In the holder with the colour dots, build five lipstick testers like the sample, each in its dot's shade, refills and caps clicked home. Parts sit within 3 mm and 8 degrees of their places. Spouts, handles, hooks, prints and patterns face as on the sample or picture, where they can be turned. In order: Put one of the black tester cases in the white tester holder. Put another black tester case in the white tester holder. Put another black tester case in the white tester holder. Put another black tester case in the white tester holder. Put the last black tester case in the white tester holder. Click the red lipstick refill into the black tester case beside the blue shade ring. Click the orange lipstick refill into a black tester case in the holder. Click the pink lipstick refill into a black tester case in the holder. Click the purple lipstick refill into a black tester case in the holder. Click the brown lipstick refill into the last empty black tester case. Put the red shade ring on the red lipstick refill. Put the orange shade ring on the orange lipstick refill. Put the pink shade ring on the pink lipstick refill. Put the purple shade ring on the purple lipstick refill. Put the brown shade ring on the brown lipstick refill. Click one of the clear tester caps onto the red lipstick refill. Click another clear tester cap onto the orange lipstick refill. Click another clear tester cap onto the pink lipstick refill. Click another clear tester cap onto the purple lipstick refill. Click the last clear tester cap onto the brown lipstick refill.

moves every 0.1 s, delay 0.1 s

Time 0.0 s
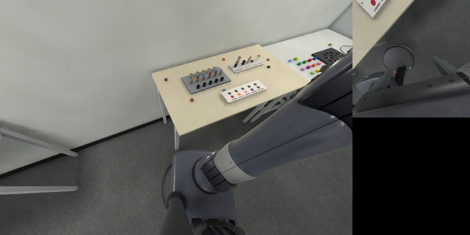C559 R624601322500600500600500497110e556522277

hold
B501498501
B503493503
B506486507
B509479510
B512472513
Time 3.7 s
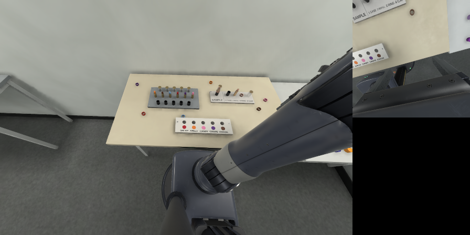C559 R622602323500600500600500497110e554521276

R463508513
R453510516
R447510518500500501460
R446511518500500501460
R446511519501500501460
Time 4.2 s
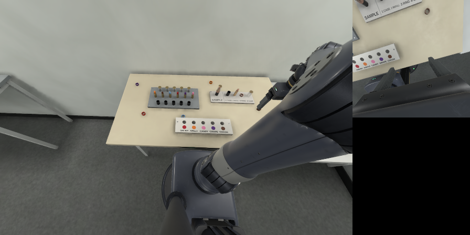C559 R599607331500600500600500497082e545520271

R446511519501500501460
R446511519500500500467
R445512519
R445512519501500501500
R445511519
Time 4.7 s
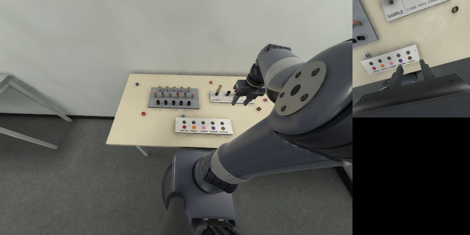C559 R569613341501600499600499497037e541520270

R445511519
R446511520
R446511520
R445511520
R446511519
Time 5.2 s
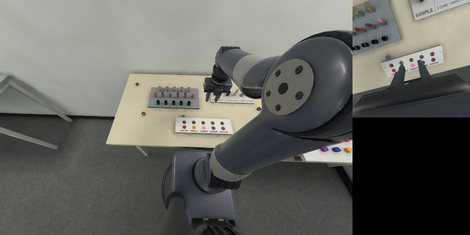C559 R542619351501600500600499497036e540520276

R446512520
R446511520
R446511520
R445511520
R445511520
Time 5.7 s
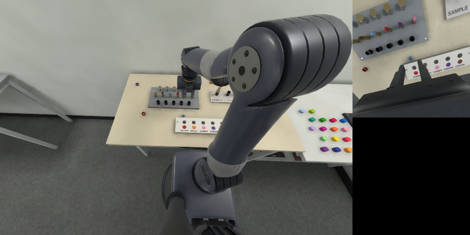C559 R513625361501600500600499497036e532523291

R445511520500501501500
R445512520
R447512520
R453511518
R459510515
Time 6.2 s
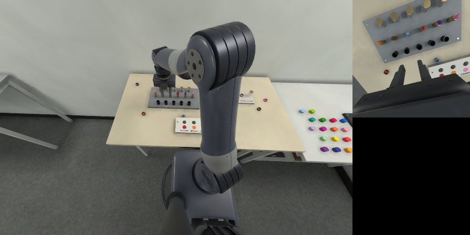C559 R480632373501600499600499496036e515534308

R473509509
R485508505
R495504502
hold
hold
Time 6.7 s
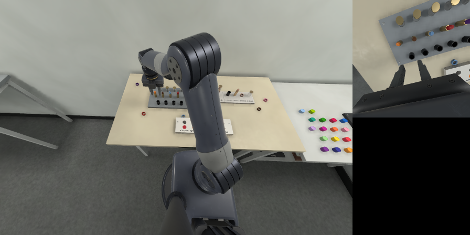C559 R469636376501600500600499496036e509539312

hold
hold
hold
R502498499
hold
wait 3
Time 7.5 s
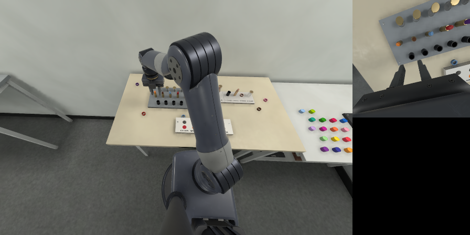C559 R469636376500600500600500496036e510539312

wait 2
R501506499
R501514499
R502524499
R502530498
R502532498
R502530498
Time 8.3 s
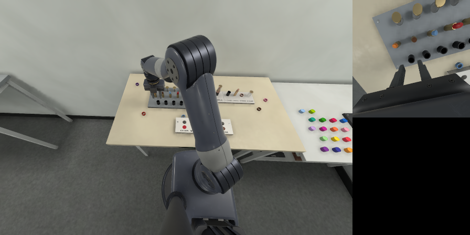C559 R470648376500600500600500496036e507543317

R502523499
R501514499
R501506499
hold
hold
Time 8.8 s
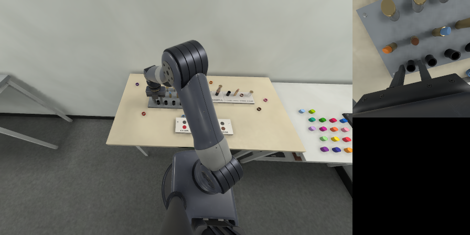C559 R470657376500600500600500496036e505546319

R501499499500500501464
hold
hold
hold
hold
